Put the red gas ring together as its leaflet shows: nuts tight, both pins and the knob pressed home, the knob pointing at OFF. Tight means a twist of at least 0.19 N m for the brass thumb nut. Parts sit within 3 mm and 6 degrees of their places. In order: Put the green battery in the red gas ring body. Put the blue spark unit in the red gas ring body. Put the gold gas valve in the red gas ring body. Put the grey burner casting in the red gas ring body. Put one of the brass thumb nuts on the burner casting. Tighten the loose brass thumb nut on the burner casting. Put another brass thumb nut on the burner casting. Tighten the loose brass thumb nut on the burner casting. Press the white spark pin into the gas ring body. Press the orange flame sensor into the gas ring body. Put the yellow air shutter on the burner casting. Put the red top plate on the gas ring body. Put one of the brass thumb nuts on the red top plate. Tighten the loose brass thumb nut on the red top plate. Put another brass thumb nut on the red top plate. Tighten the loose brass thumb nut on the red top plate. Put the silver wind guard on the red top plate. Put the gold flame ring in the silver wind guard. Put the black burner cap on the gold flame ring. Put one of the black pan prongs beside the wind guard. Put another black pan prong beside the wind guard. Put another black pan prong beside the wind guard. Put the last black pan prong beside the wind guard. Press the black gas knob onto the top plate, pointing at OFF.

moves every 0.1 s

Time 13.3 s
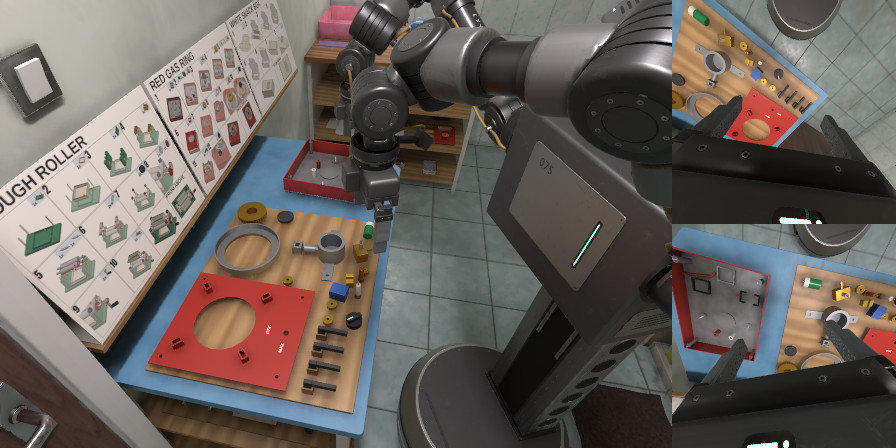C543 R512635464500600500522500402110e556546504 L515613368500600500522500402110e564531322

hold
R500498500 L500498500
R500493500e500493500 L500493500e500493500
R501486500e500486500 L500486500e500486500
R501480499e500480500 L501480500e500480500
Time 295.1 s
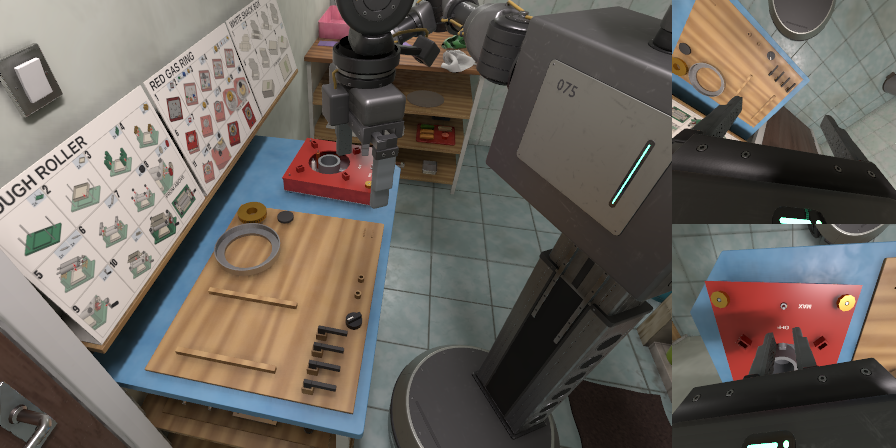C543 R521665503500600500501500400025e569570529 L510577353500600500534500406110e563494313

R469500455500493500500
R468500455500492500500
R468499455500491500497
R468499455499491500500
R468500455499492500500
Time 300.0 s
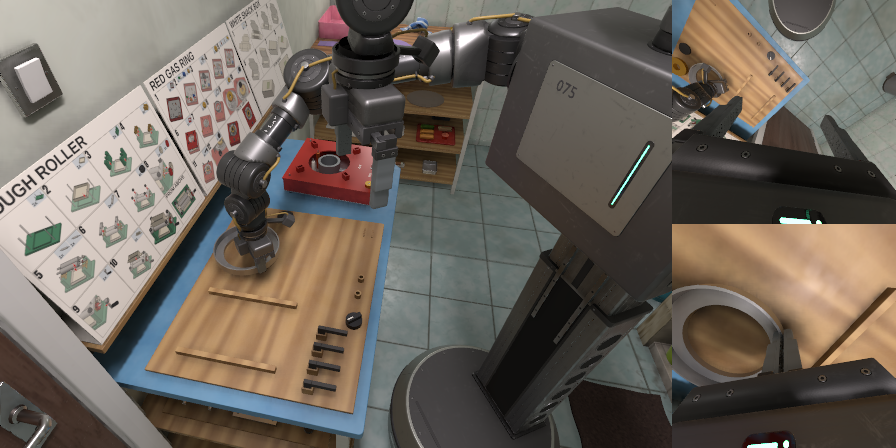C543 R454689408500600500554500416002e489584443 L509577352500600500534500406110e563494313

R499476500
R500470499
R500470500e498478507
R500473500e498479505
R500481500
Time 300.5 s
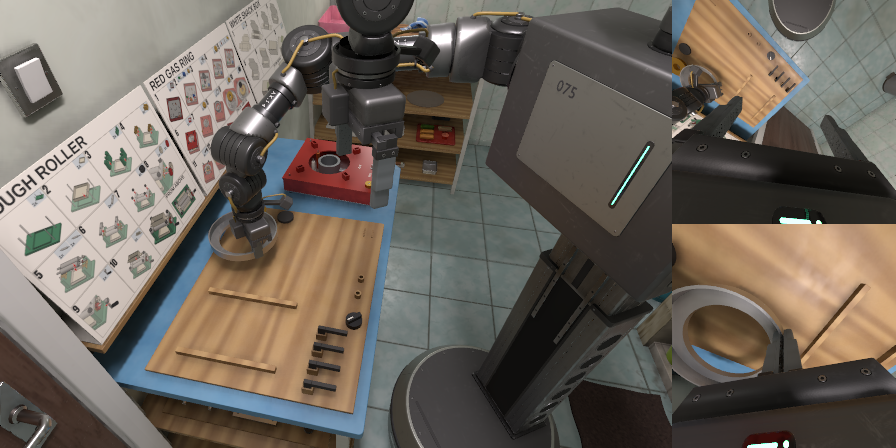C543 R454675408500600500554500416002e488575447 L510577352500600500534500406110e563494313

R500488500
R501494500
hold
hold
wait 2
R501493502
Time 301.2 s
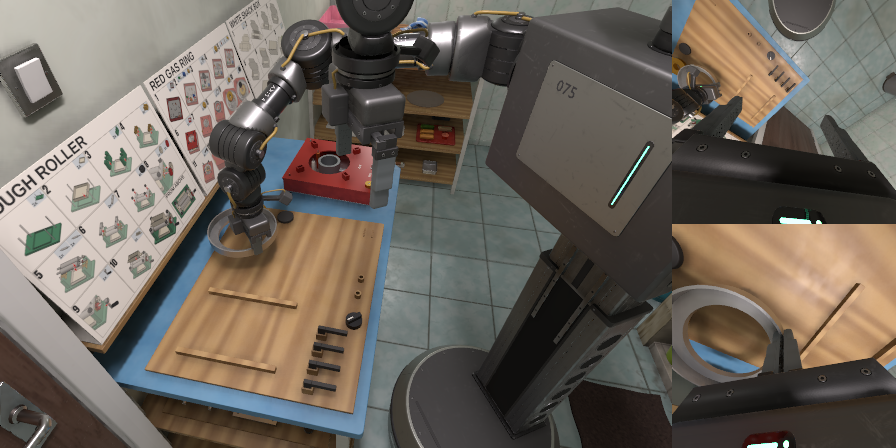C543 R454673408500600500554500416002e488572448 L510577352500600500534500406110e563494313

R503486506
R508483514500501501500
R513485522500502500500
R518489532500503500500
R522493540501504500500
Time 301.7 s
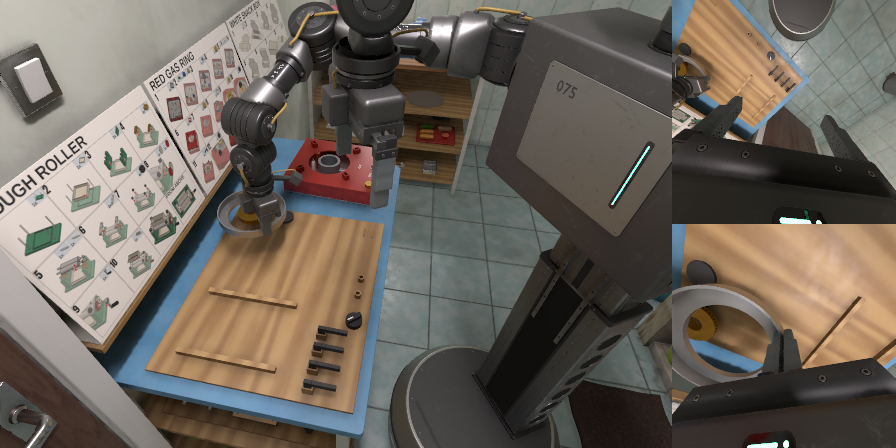C543 R460666419500600500551500414002e491568461 L510577352500600500534500406110e563494313

R526496545501505499500
R527497548500505499500e521495549
R527499549500506500500e524495548
R529500549501506500500
R528499548501507500500
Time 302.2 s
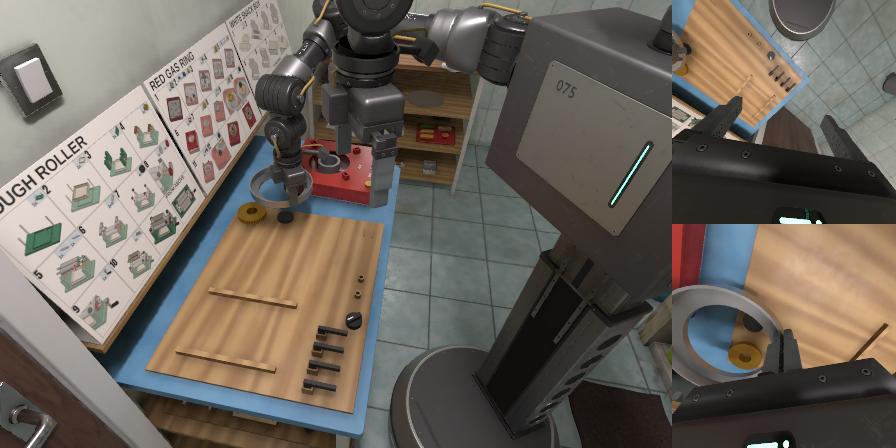C543 R475665445500600500542500409002e502566487 L510577353500600500534500406110e563494313

R528500549501507499500
R528499550501507499500
R527499549501506500500
R527499548500506500500
R528500548500506500500
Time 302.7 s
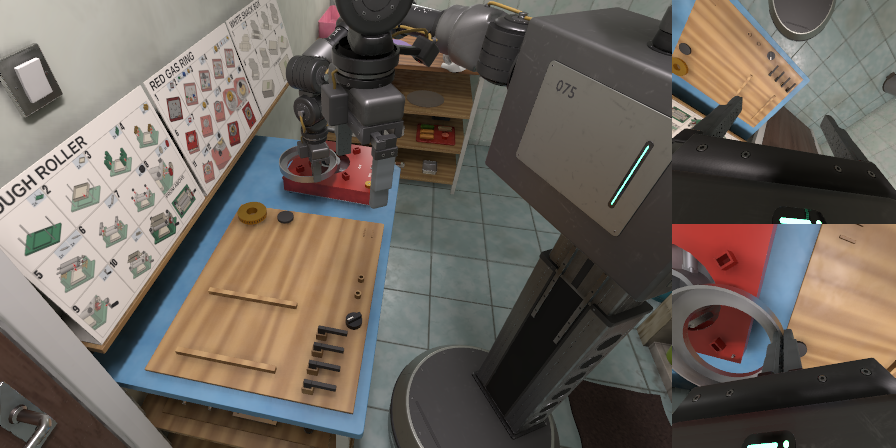C543 R489665471501600500530500405002e522567509 L509577353500600500534500406110e563494313

R527501546501505500500
R525502544501504500500
R521504537501503500500
R516505529501503500500
R510506518
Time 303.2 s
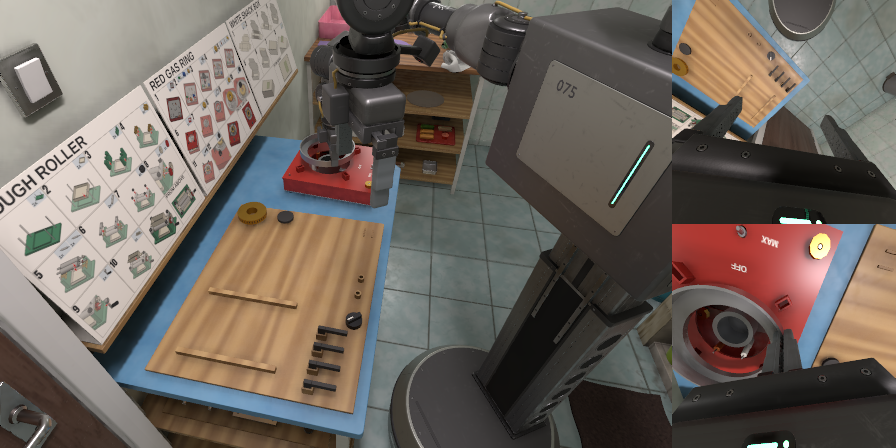C543 R500667491500600501524501403002e542569521 L510577353500600500534500406110e563494313

R505506509
R502504503
R501501501
hold
hold
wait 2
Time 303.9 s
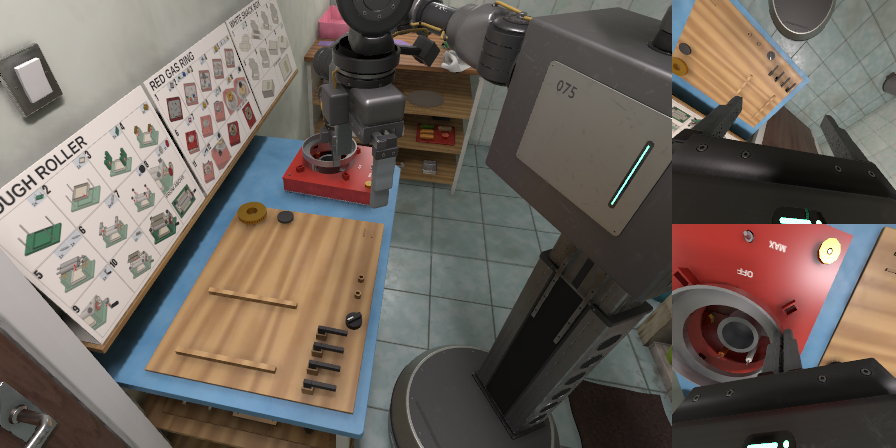C543 R501669493501600501524501403002e544569522 L510577353500600500534500406110e563494313

hold
hold
R499504499
R499508499
R499510500
R500509501
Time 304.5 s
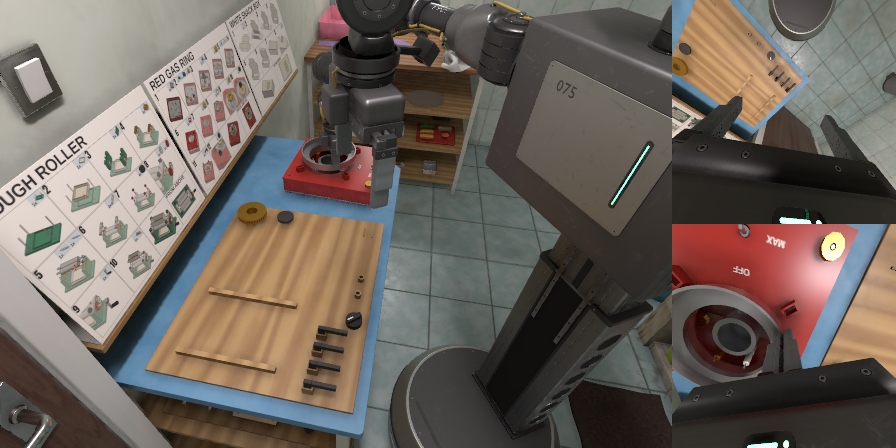C543 R500672493501600501524501403002e542569521 L510577353500600500534500406110e563494313

R500508500
R501508499
R501508500
R500507500
R500507500
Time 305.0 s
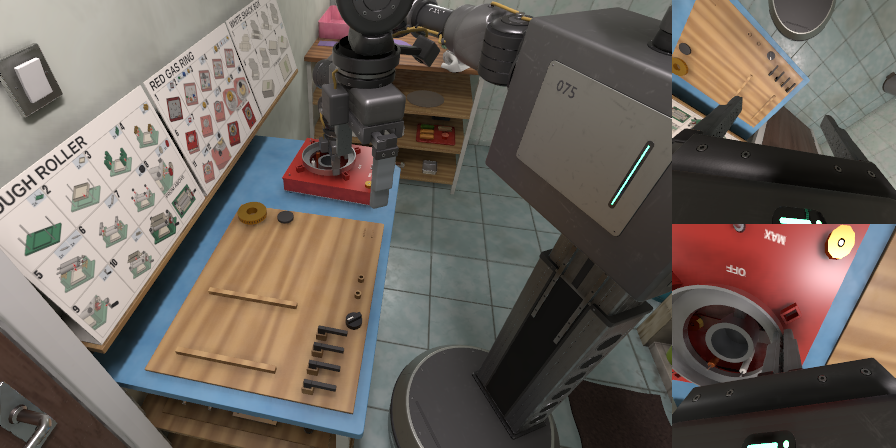C543 R501677493501600501524501403002e540570520 L510577353500600500534500406110e563494313

R500507500
hold
hold
hold
R500500499500500500516
hold
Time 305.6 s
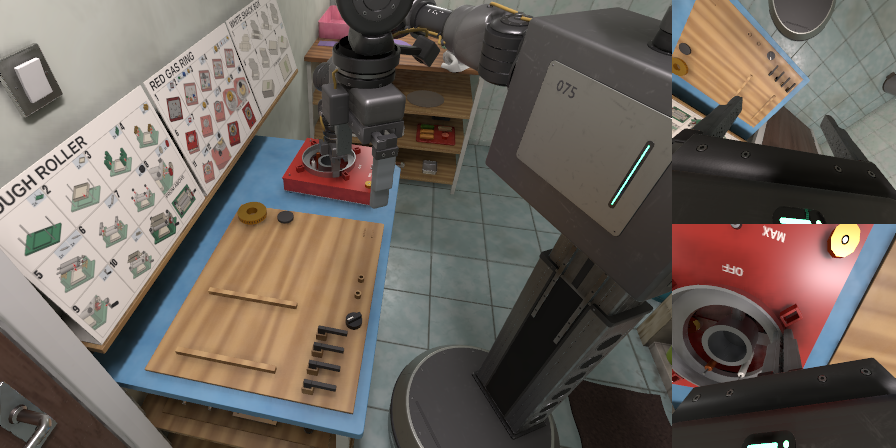C543 R500678492500600501524501403006e539570519 L510577353500600500534500406110e563494313

hold
hold
hold
hold
R498492499500500500504
R495484497500500500526
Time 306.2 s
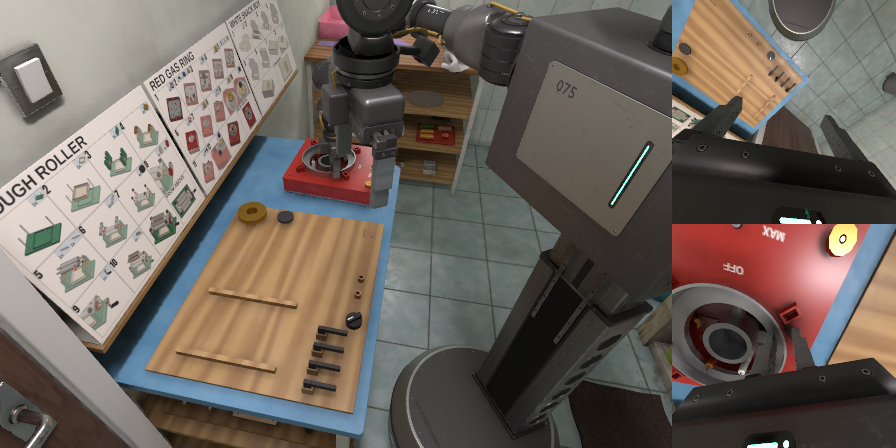C543 R500676492500600501524501403029e539570520 L510577353500600500534500406110e563494313

R487481493500500501500
R479483489500500502540
R468487483499500503539
R460491479499501503538
R455495476499501504500
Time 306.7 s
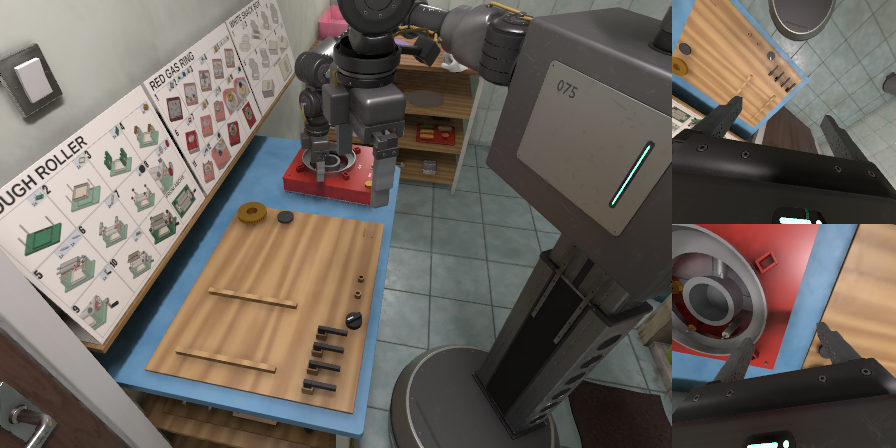C543 R484669484496600499523500403094e532569516 L510577353500600500534500406110e563494313

R452498475499500505500e466498477
R450499474499500506500e466498474
R449498474499501506500e468501473
R450500474498501506500e470502472
R452501475498500506500
